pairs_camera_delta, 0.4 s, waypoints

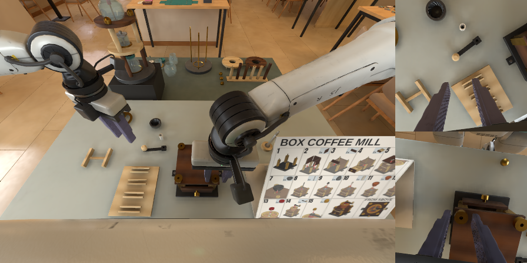R 53 133 406, 0 58 81, -100 -3 2, 38. L -230 12 440, 0 58 81, 92 32 -23, 41. Base. Head 0 54. Camera 538, 0 -58 -81

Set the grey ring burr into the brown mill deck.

R: position x=+44 y=-85 z=-70 rotation rx=+0.0 ry=-0.1 rz=+0.0 | L: position x=+22 y=-58 z=+128 rotation rx=+0.1 ry=-3.4 rz=-4.6 grip=+31 | base forward=+0 left=+0 turn_left=+0.0
